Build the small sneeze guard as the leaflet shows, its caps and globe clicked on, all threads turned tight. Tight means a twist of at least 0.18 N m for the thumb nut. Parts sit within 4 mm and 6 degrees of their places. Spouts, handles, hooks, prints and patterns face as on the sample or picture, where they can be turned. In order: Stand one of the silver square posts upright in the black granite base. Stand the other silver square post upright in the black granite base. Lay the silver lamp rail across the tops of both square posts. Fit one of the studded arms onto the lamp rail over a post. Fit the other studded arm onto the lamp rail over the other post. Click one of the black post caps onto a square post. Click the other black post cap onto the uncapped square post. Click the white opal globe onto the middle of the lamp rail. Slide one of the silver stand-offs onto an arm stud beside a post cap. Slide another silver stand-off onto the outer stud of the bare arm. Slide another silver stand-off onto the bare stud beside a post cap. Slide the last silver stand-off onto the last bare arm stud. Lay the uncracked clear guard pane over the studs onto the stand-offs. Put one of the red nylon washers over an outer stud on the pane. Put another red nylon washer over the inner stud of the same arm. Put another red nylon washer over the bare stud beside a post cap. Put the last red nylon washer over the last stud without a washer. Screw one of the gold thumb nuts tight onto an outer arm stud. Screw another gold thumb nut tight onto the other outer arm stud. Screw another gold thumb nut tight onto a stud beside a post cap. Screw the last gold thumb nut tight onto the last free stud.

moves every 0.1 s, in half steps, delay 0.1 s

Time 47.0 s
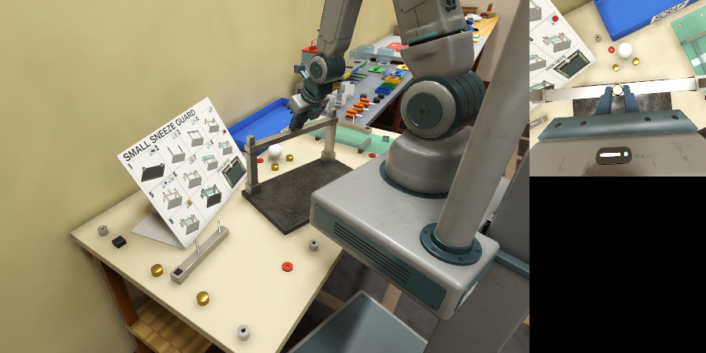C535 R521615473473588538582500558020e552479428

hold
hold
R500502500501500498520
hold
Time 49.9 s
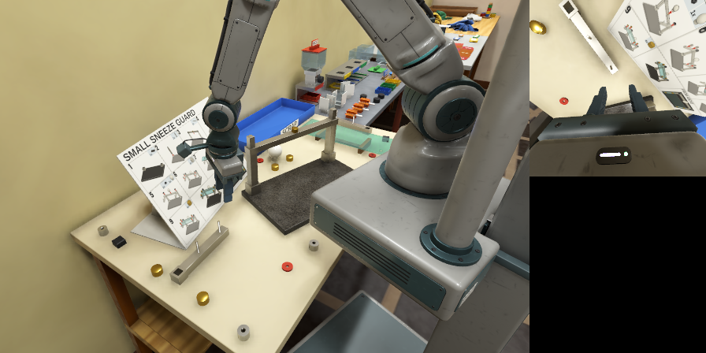C535 R470629408493599509448489585040e515492392

R443548425494448489500
R451544434493454491500
R463532451494466493500
R478520472495480496500
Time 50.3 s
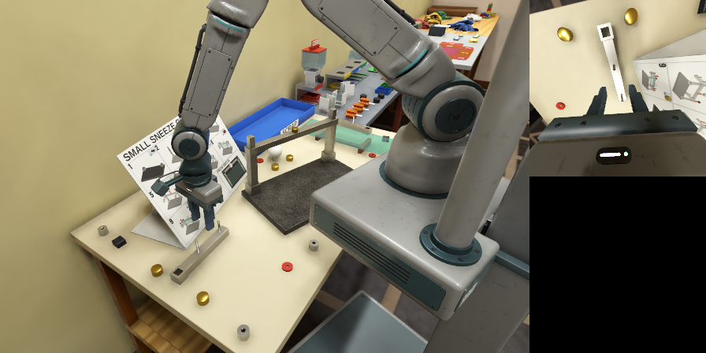C535 R458640392499600502419498559040e503506393

R489510485498490499500
R496504494
R499500497500498500500
hold
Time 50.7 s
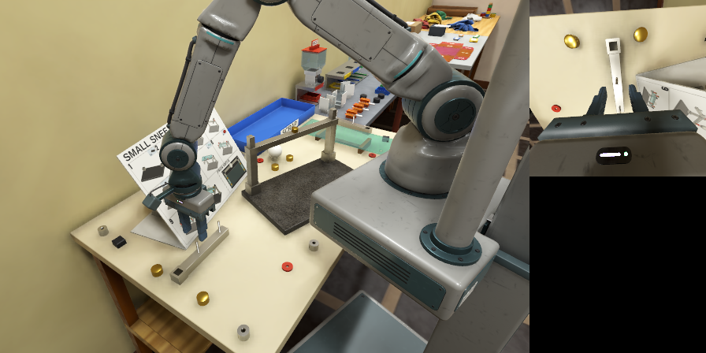C535 R456642389500600501415500553040e502508393

hold
hold
R502520501
R504538501499500502500
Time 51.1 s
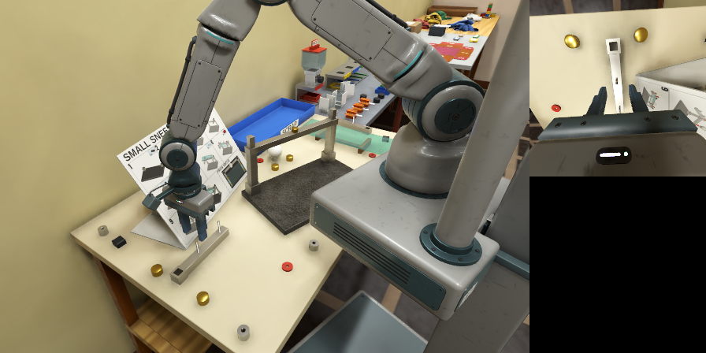C535 R456642389500600500415500553040e501509393

R504550501
R502548501
R502548501
R499548502
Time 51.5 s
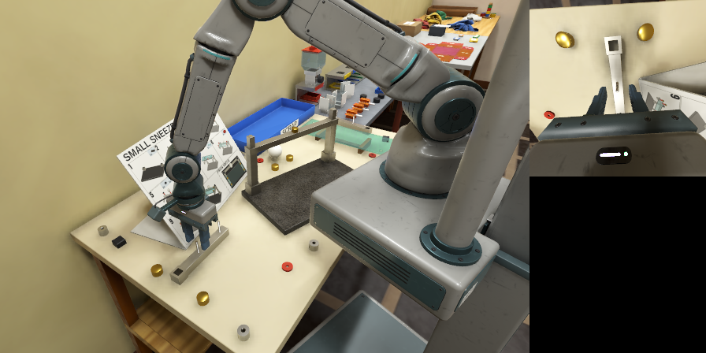C535 R456651389500600500415500553040e498514393

R499544502
R500538500
R500522500
R500508500
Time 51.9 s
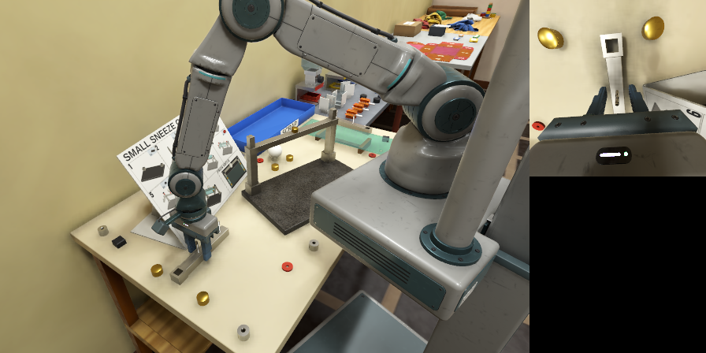C535 R456661389500600500415500553040e493522393

hold
R502498501500500500460
hold
R500500500
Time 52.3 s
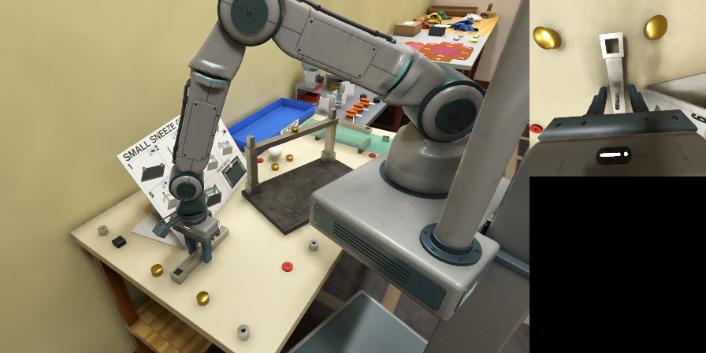C535 R456661389500600500415500553023e493522393

hold
hold
hold
R502472505500506500500
R508444512500514500500
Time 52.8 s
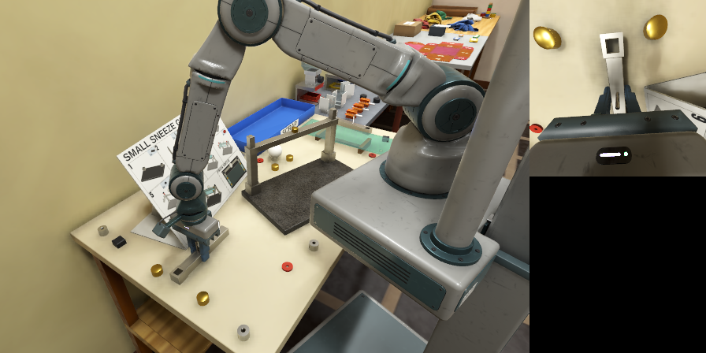C535 R456661389500600500415500553023e493522393

R518428526500532500500
R529430537500552500500
R533430549498566499500
R537428555498574499500e547436505
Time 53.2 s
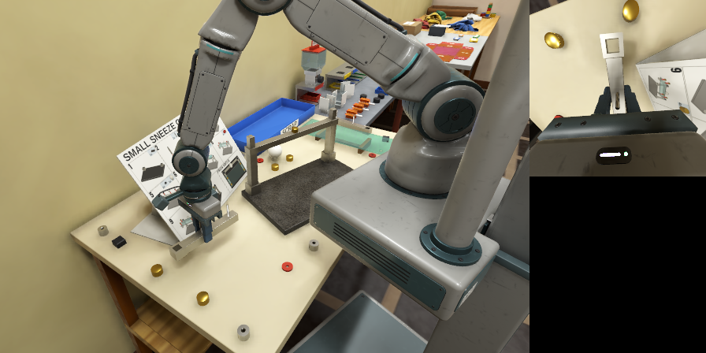C535 R460647395500600500433500574023e499511394

R540424558500578500500e551436502
R540424556500578500500e553438501
R540424558500576500500e553442501
R540426558498576499500
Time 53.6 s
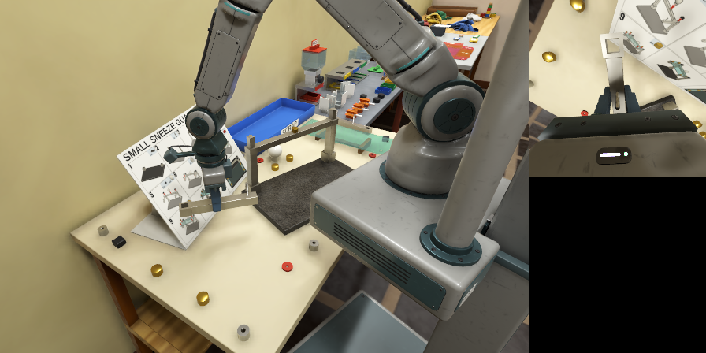C535 R469630408499600500489500599023e513495396

R540424556499576497500
R540424556499578497500
R540426556500578500500
R539426556500576500500
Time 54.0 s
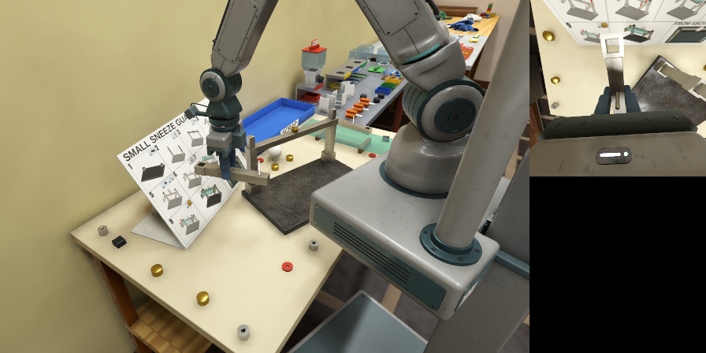C535 R476616418500600500537500593023e521487396

R536432552500570500500
R531440546500562500500
R524456533498546499500
R515470523499528497500
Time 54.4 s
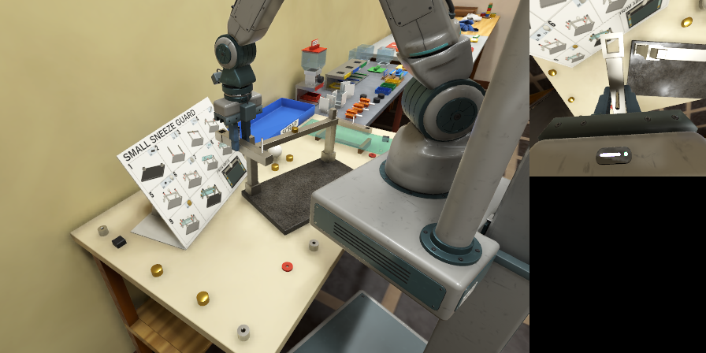C535 R484602429499600500578501563023e534479394

R506484513501514498500
R502492505500506500500
hold
hold
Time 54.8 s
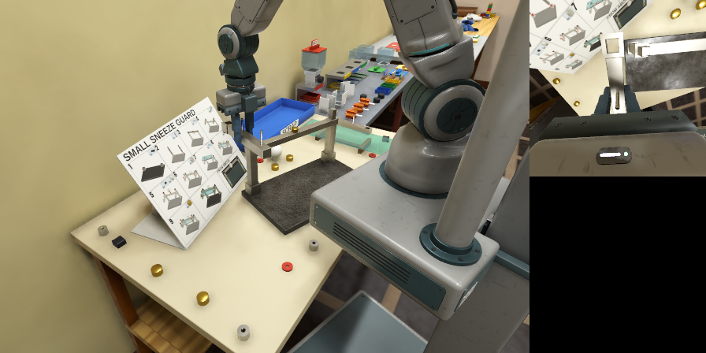C535 R485600431500600500582500557023e535478394

hold
hold
R525504507
R549510517
R566514523
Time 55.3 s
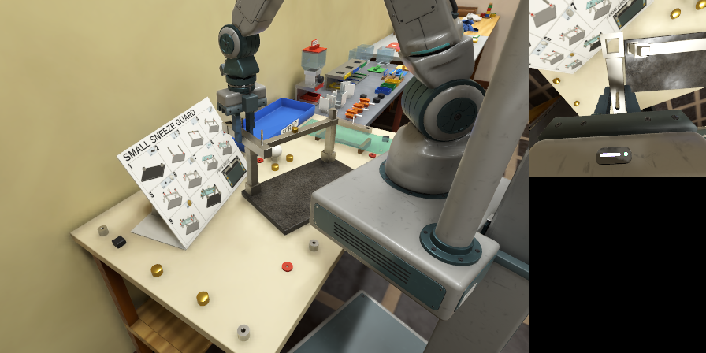C535 R486601431500600500582500558023e535478395

R562516522503500499500
R544520515
R521526506
R506526502
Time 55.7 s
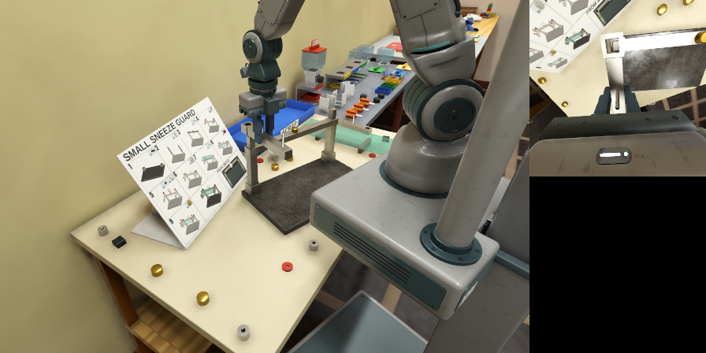C535 R498605435500600501582500557023e538477398

R500520500
R500508500
hold
R500498500
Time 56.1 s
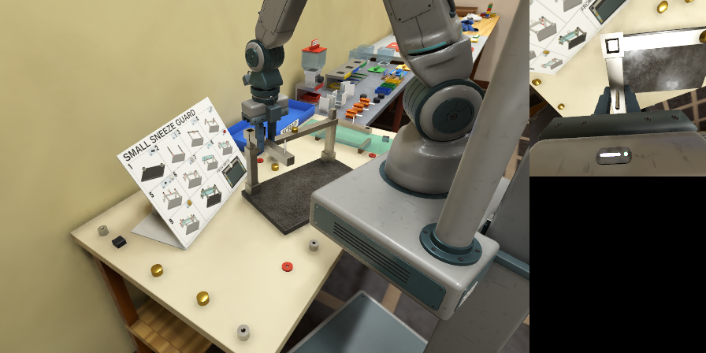C535 R499609435500600501582499557023e536478399

hold
R500500500
R500512500
R500526500e476514506
R500534500e473518509
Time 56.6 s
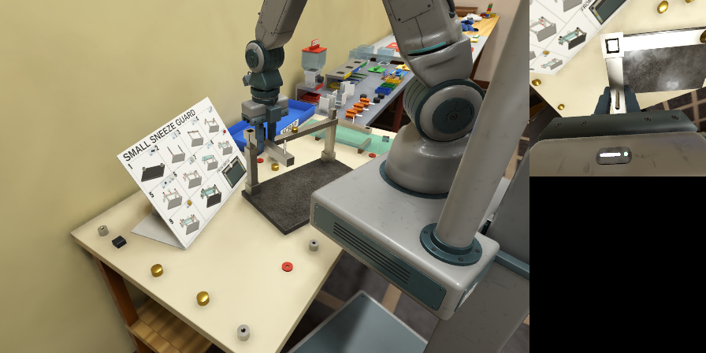C535 R499611435500600501582499557023e533479400

R500532500e477516510
R502518501e486510508
hold
R501500498
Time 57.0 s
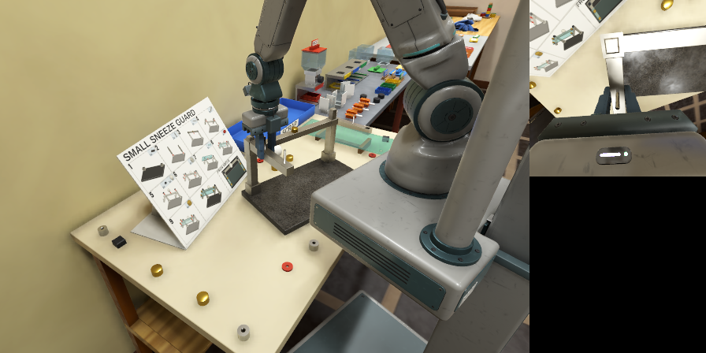C535 R499616435500600501582499557023e530481401

hold
R501500498498500499517
hold
hold
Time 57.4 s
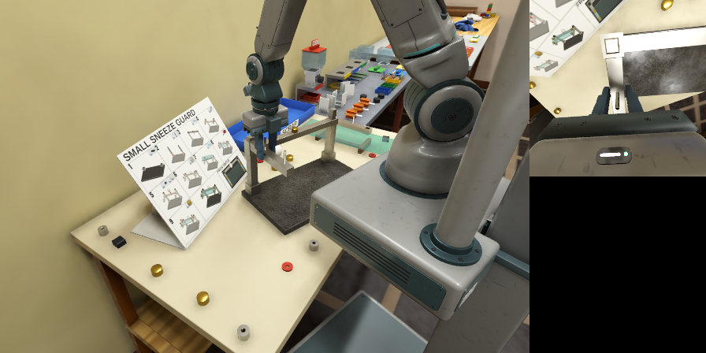C535 R499616435500600501582499557040e530481401

hold
hold
hold
R500472500
R502442501
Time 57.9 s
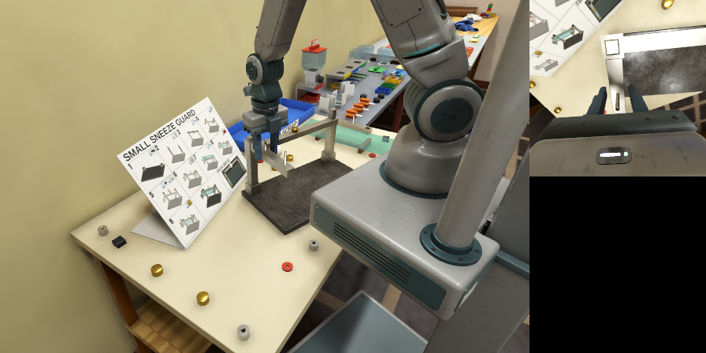C535 R499614435500600500582500557040e531481401

R503418503
R509416510
R530436539
R552464570500498500500
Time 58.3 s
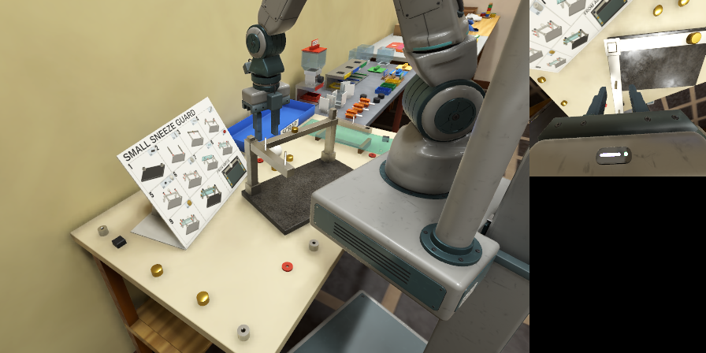C535 R501599438500600500582500558040e544474397

R569484589500496500500
R569490593500496500500
R570490591500496500500
R569490593
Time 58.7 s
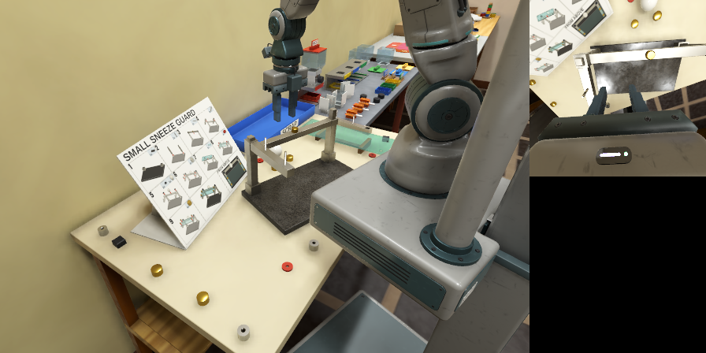C535 R515596456500600500580500560040e549473405

R571490594501496498500
R571490594503496499500e498510538
R570490591503496499500
R570492591500496500500
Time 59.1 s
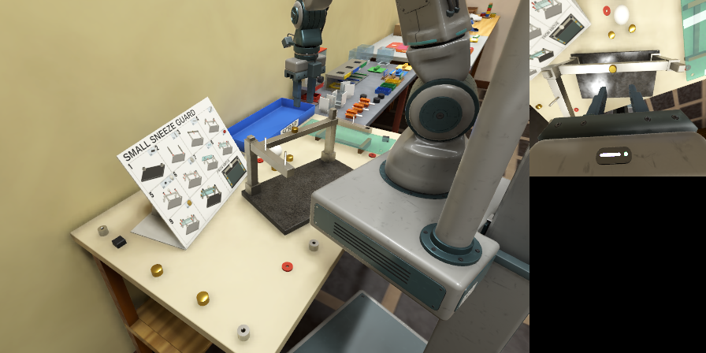C535 R530593475500600500579500562040e549475413

R570500591500496500500
R569508593
R568520591501496498500
R567530588
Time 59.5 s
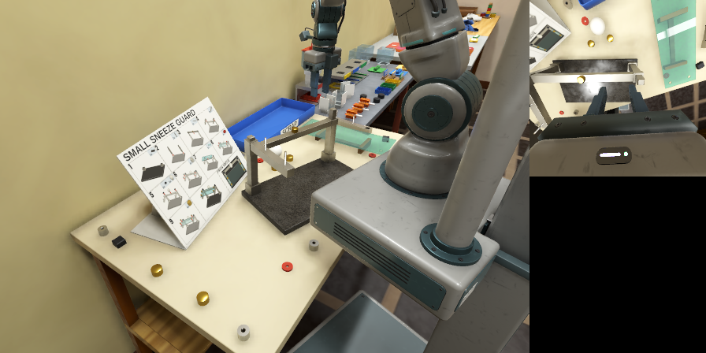C535 R542594492500600500577500563040e549478423

R564542585502496501500
R562548584502496501500
R563554582
R561556581501496498500e509558583
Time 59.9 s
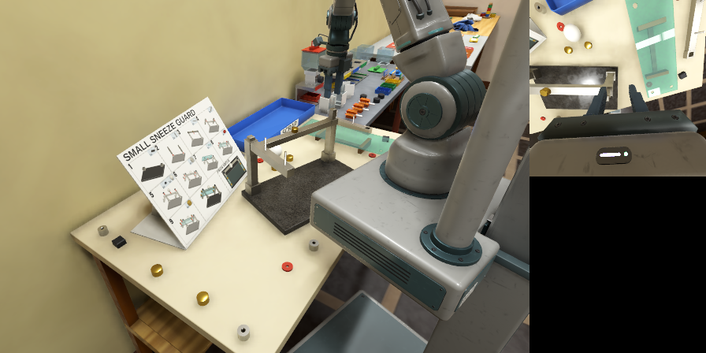C535 R557605511500600500575500566040e550489444

R562556579e514562580
R562554579502496501500e522564577
R561556581502496501500
R561556581
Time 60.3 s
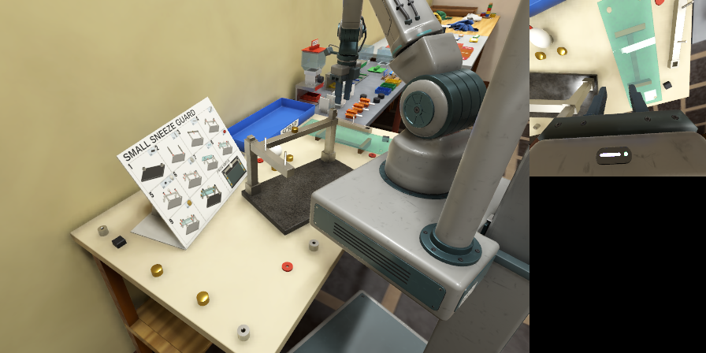C535 R570616528500600500573500568040e554503460

R559556581500496500500
R561554581502496501500
R562556579503496499500
R562556579503496499500
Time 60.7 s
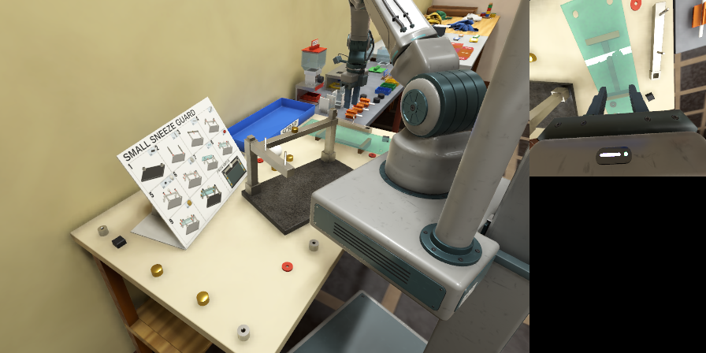C535 R582628544500600500572500570040e563519474

R559556581
R558552578500498500500
R549544566500498500500
R537532549
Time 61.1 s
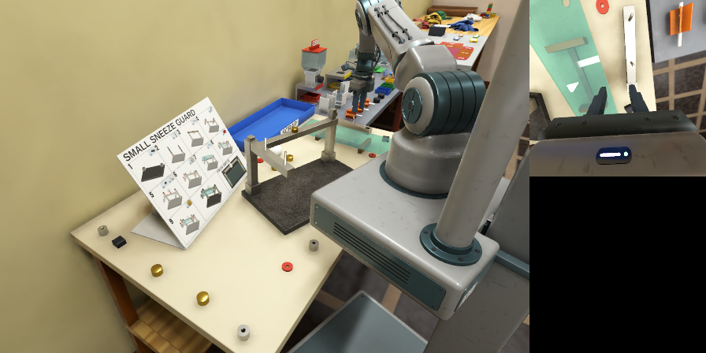C535 R594639560500600499570501571040e574541483

R519518529503498499500
R509508514
R502502505
R500500500
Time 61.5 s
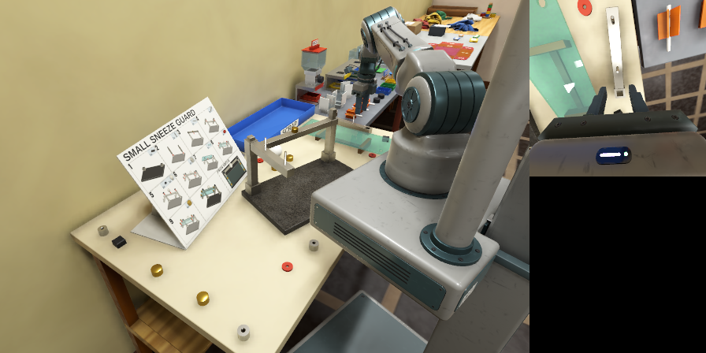C535 R597642564500600500569500572040e578548485

R500500500
hold
hold
R503520499
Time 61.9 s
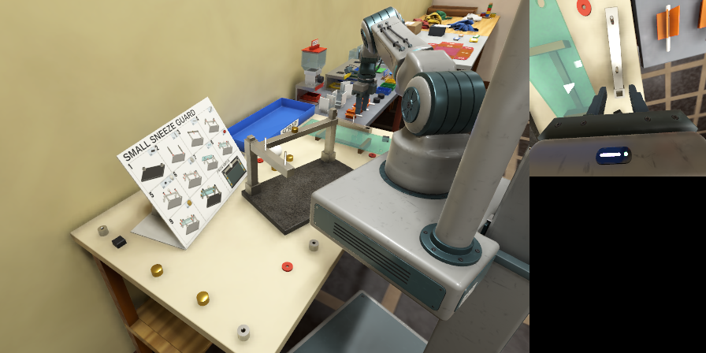C535 R597642564500600500569500572040e578548485

R504538500
R504550500499500502500
R502548501
R500550500
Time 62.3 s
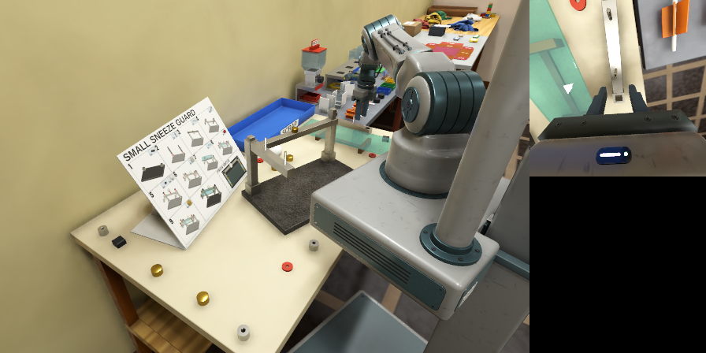C535 R598649564500600500569500572040e579552485

R498550499
R500546500
R500538500
R500522500
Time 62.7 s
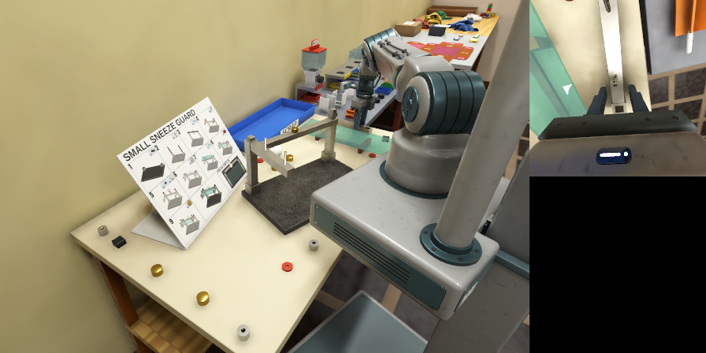C535 R598660564500600500569500572040e581563486

R500508500
hold
R500500500500500500460
hold
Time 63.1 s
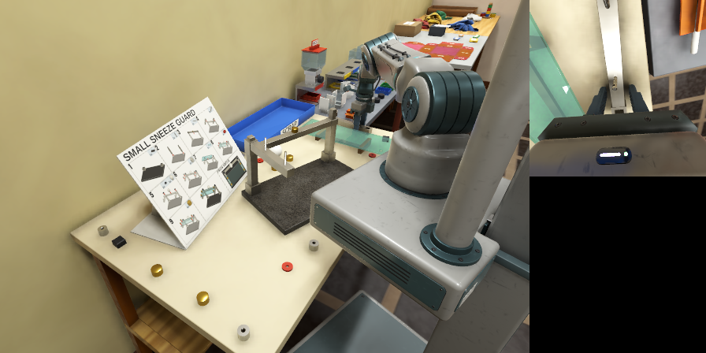C535 R598661564500600500569500572040e581564486

hold
hold
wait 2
R498474495500506500500
R495448490500516500500e475440499
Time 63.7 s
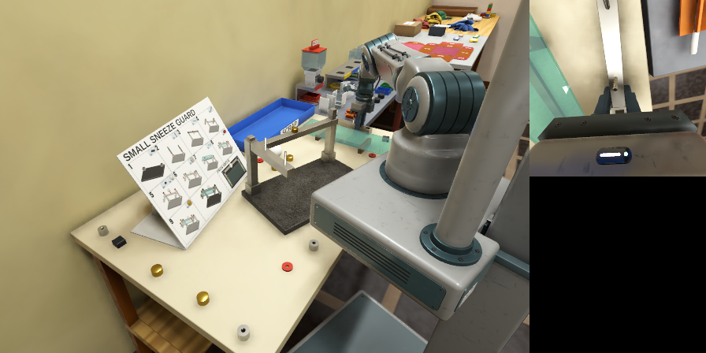C535 R598661564500600500570500572023e581564486

R489430483502534501500
R486432471502552501500
R485436462500566500500
R482438457499574502500
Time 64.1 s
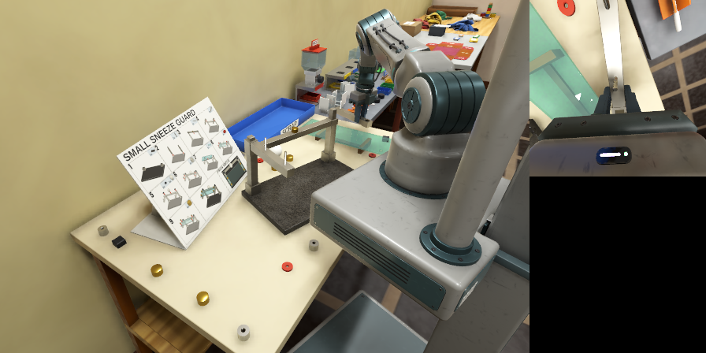C535 R596648559500600500587500549023e575549485

R478442451499576502500
R475446448499576502500
R475452443500576500500
R474456441500576500500e442442467
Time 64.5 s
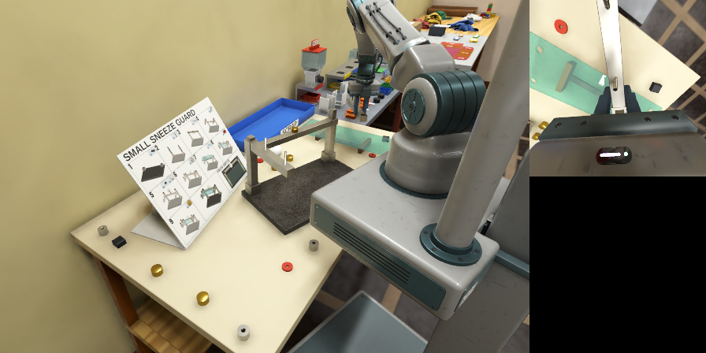C535 R591637549500600500600500497023e565533480

R474458441499574502500
R472458440499574502500
R474458439500576500500
R474460439500576500500
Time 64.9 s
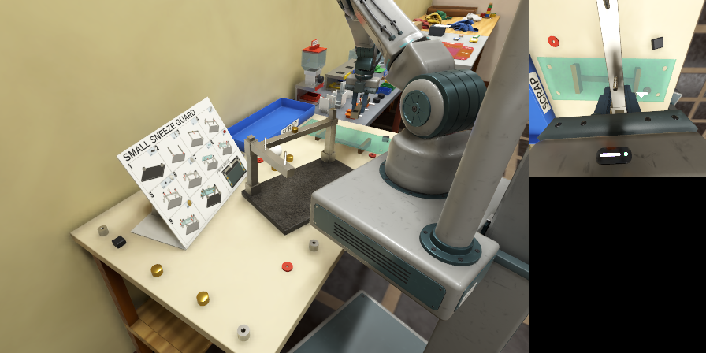C535 R585628535500600500580500440023e552518470

R472460438500576500500
R474460439500576500500e448462452
R472458438500576500500e447466449
R472458440500576500500
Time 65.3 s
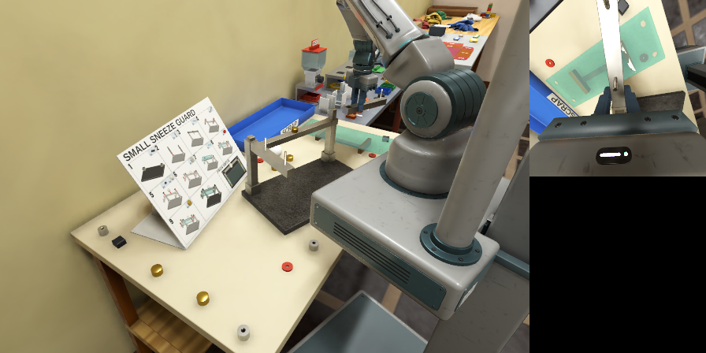C535 R580621524500600500543500410023e544511463

R474460441500576500500
R474460439500576500500
R472460438498576499500
R472460438498574499500e452480441
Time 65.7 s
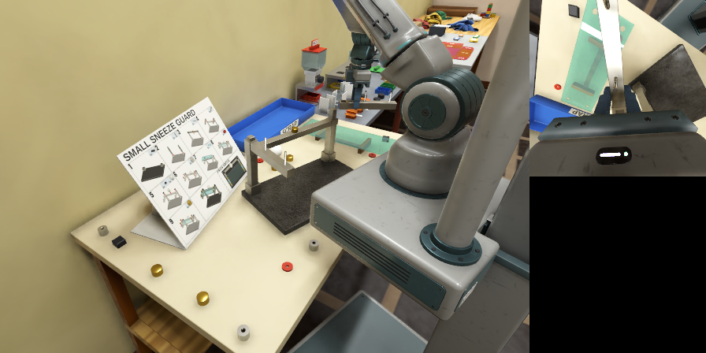C535 R574611510500600500482500402023e533503449

R474460439498574499500
R474460439498574499500
R477462444498570499500
R480468452498560499500
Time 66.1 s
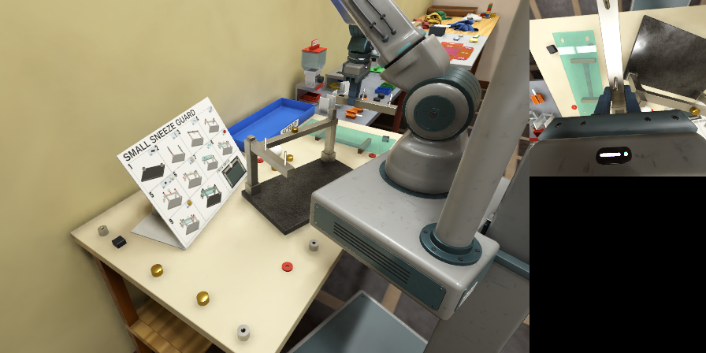C535 R569604499500600500440500420023e526500439

R486478465498544499500
R490484477498528499500
R495490490500516500500
R498494495
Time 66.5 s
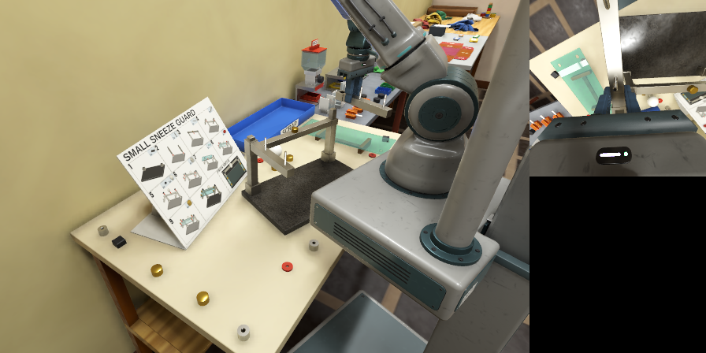C535 R566600492500600500419500441023e522498430

R501498498498502499500
hold
hold
hold
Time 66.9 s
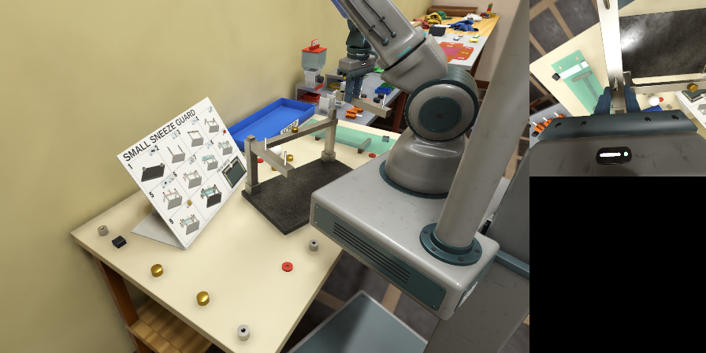C535 R566600492500600500418500442023e522497430

R485506490499500497500e483508487
R469514480e476510478
R464522476e476512478
R471524480498500499500
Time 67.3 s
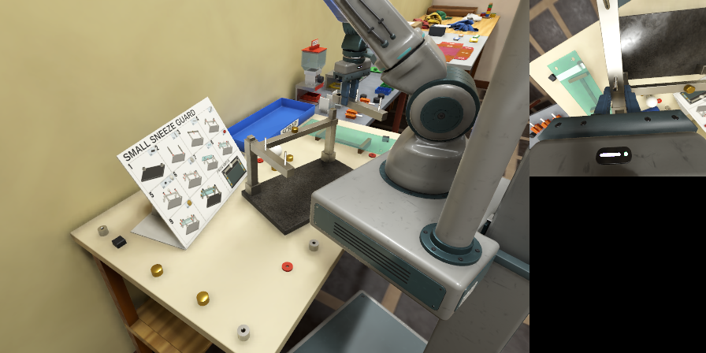C535 R561603489501600500418500442023e518499426

R485524490
R493520497
R500516500
R502512501
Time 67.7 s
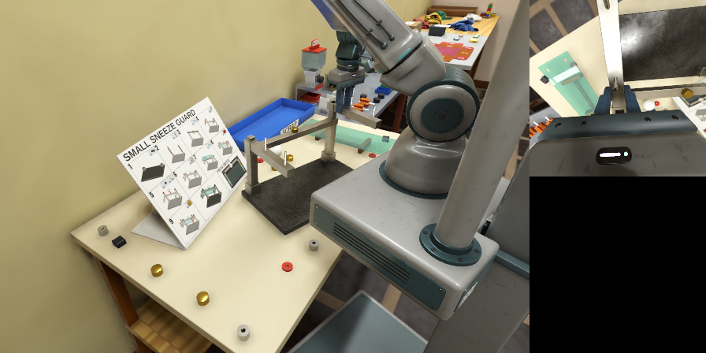C535 R559608488500600499418500443023e517501427

R501506498
hold
R501498498
hold
R500500500
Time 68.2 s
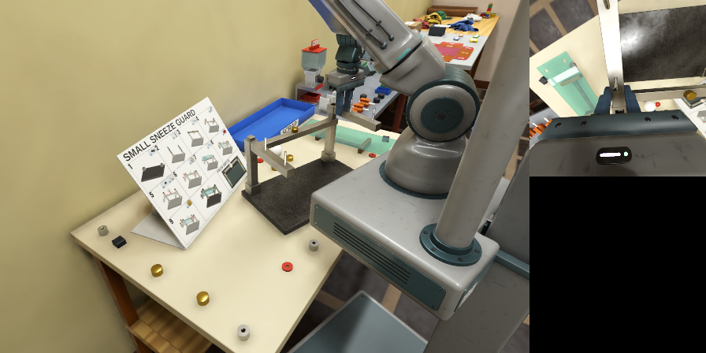C535 R559609487500600499418500442023e516501427

R500512500
R500526500
R500532500
R500530500
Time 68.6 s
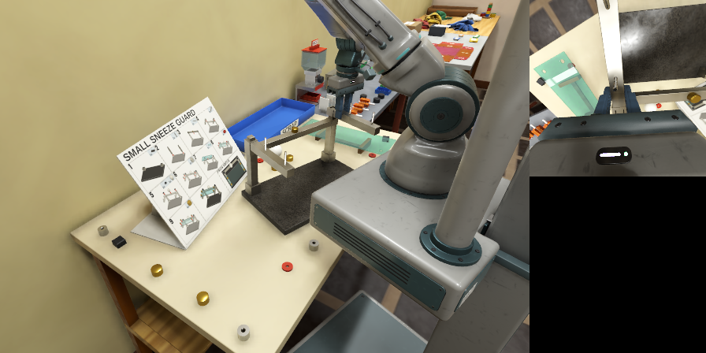C535 R559613488500600499418500442023e516503430

R501518498
hold
hold
hold
R500506500498500499516
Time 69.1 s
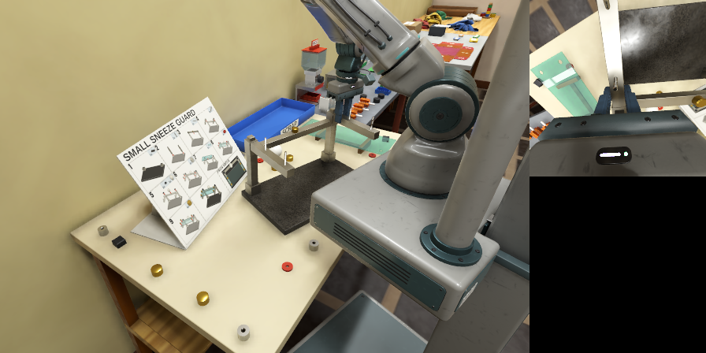C535 R559615487500600500418500443023e516504431

hold
hold
hold
hold
hold
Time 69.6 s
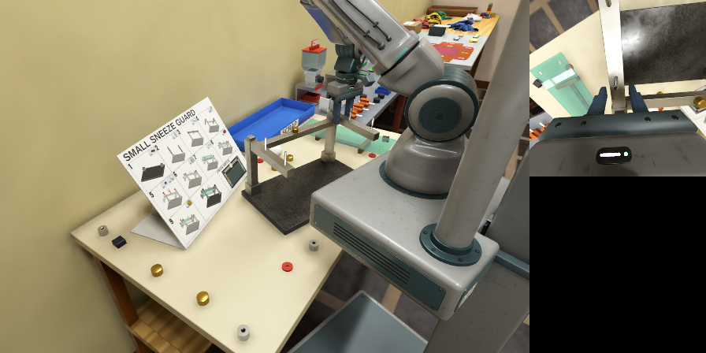C535 R560616487501600499418500443039e516505432

R500472500
R500442500
R503420499500498500500e508464458
R507422505500494500503e511468466
